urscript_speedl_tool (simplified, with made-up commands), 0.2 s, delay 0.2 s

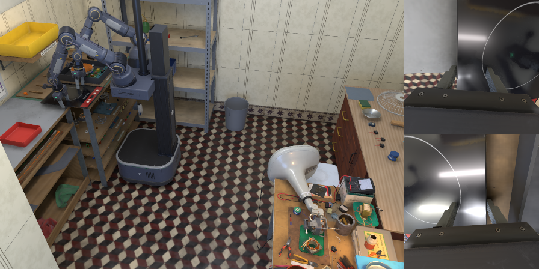R -879 1284 2196, -4 97 -22, 18 23 96, 61. L -921 1283 1972, 5 97 22, 17 -23 96, 62. Base. Camera 1316, 0 62 79, 100 -1 0

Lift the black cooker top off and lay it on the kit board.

right: speedl(in_tool([0.000, 0.021, -0.031, 0.00, 0.00, 0.00]), a=5)
right: rq_move(116)
left: speedl(in_tool([-0.003, -0.021, -0.029, 0.00, 0.00, 0.00]), a=5)
left: rq_move(115)
set_base([0.000, 0.000, 0.00])
